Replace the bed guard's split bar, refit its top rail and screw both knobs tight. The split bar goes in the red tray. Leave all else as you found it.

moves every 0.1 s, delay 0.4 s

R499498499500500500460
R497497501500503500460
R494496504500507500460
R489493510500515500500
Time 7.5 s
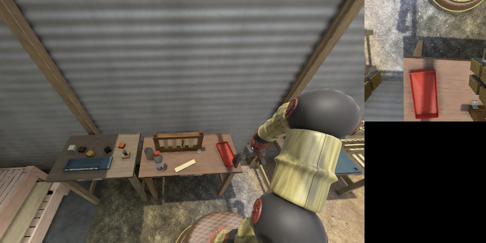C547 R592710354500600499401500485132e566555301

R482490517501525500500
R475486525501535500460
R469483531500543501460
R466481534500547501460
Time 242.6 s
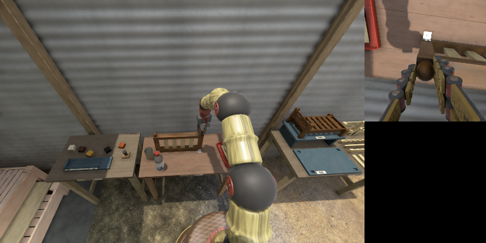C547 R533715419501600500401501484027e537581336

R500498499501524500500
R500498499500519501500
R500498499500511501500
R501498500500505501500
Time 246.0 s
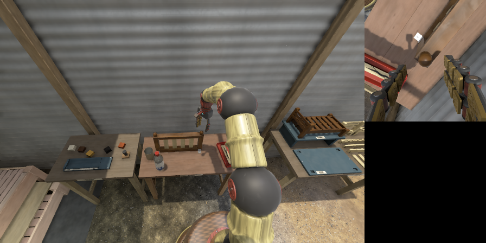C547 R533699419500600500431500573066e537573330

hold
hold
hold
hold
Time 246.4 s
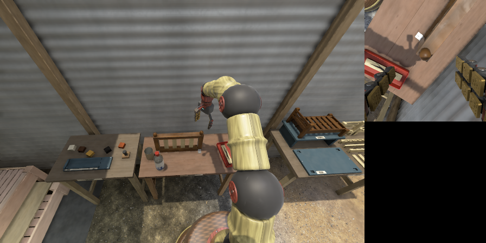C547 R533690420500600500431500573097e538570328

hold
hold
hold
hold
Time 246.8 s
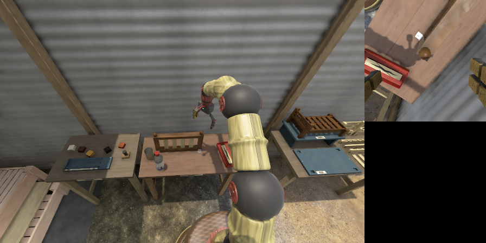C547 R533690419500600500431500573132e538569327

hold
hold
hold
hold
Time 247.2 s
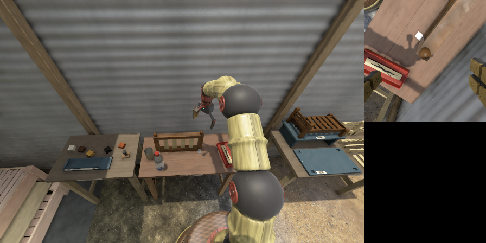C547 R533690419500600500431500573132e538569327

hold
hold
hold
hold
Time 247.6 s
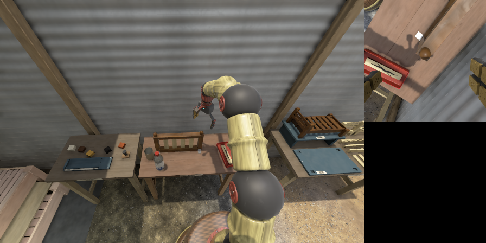C547 R533690419500600500431500573132e538569327

done
